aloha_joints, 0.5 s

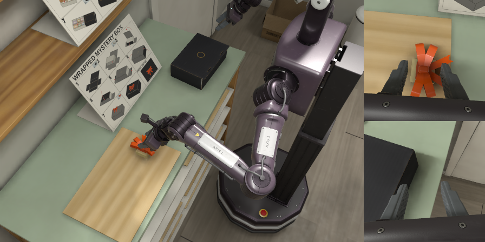R joints 102 83 -101 131 -52 -13 -70, 488 -235 1029, 58 26 -77, 41 -91 -1, 47. L joints 120 113 -112 121 -63 -15 -81, 439 475 1009, 60 5 -80, 8 -100 0, 47. Torso joints 742. Base. Camera -48 1029 2192, 29 -49 -82, -86 -51 0
[2.091, 1.969, -1.961, 2.116, -1.105, -0.262, -1.421, 0.43, 1.781, 1.449, -1.763, 2.286, -0.915, -0.235, -1.224, 0.43, 0.742, 0.000, 0.000, 0.000]

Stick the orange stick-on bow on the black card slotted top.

[2.079, 1.948, -1.983, 2.096, -1.077, -0.262, -1.421, 0.43, 1.779, 1.453, -1.764, 2.284, -0.912, -0.233, -1.230, 0.43, 0.742, 0.000, 0.000, 0.000]
